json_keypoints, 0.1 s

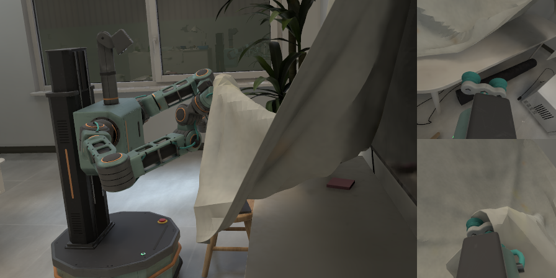R 585 -413 968, 74 -35 57, -43 -90 0, 40. L 549 -58 704, 70 -68 -22, -70 -71 0, 40. Camera 727 -1664 1114, -16 96 -24, 99 15 -6
{"right": {"points": [496.5, -370.5, 899.6, 598.2, -385.9, 968.3, 572.1, -439.9, 968.5]}, "left": {"points": [464.9, 23.5, 730.9, 527.6, -79.8, 704.5, 569.5, -36.9, 704.4]}}

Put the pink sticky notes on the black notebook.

{"right": {"points": [496.3, -369.5, 902.1, 597.9, -384.9, 971.0, 571.8, -438.9, 971.2]}, "left": {"points": [464.8, 23.6, 731.0, 527.4, -79.8, 704.6, 569.4, -37.0, 704.6]}}
